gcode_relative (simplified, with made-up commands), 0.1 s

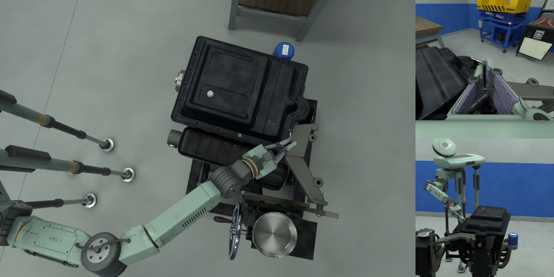R 510 831 1020, 6 95 -32, 100 -6 1, 4. Camera 476 552 1885, -14 9 -99, 56 83 0

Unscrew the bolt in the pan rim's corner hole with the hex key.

G91 G1 X1.0 Y-0.4 Z1.1 A-0.1 B0.0 C1.7 S0.0
